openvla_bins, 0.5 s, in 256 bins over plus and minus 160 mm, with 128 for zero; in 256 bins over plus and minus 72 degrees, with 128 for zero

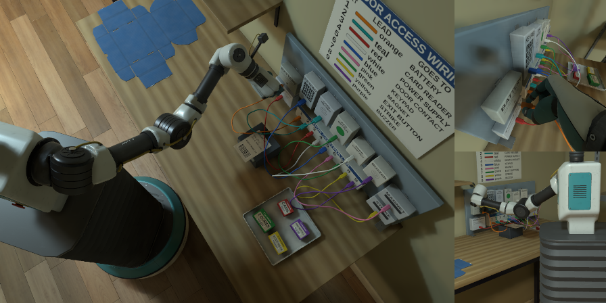R 185 -228 1207, 49 3 87, 55 76 -34, 2, tips 15 33 124, 16 56 125, 6 45 63, -10 43 55, -22 42 51. Base. Camera 1216, -5 -36 -93

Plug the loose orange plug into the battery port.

134 126 128 134 131 137 0 128 128 128 128 128 128 128 128 128 128 128 128 128 128 128 128 128 128
